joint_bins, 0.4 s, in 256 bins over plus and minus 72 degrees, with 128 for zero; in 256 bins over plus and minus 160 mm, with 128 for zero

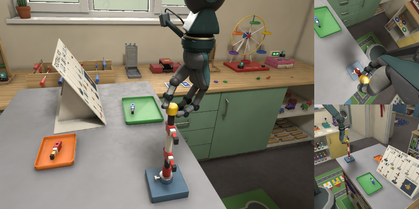R joints -74 47 99 34 159, 212 521 1052, -5 60 -80, 7 -79 -61, 24, tips 16 25 124, 24 64 126, 6 64 125. Torso joints 866. Base. Camera -160 721 1282, 81 -35 -47, -37 -93 4

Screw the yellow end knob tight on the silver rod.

127 128 128 128 137 82 127 116 130 129 139 131 128 136 130 128 128 128 128
